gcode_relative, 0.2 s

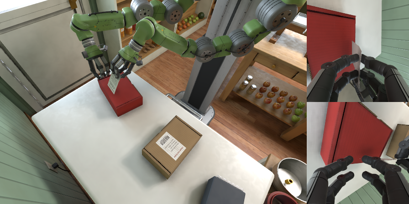R 662 -309 1017, 17 62 -76, -14 78 61, 16, tips 19 -16 147, 18 16 147, -18 16 146, -18 -16 147. L 634 -222 1063, 64 -17 -75, 72 -19 66, 0, tips 18 7 145, 18 -4 145, -18 -4 145, -18 7 145. Base. Camera 959 266 1623, -47 -36 -81, -66 75 5

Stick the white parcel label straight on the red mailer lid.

T1 G91 G1 X5.8 Y13.6 Z-1.1 A2.0 B-0.6 C0.0 S16.1
T2 G91 G1 X-1.9 Y1.7 Z-21.9 A-0.2 B-0.4 C0.5 S0.3
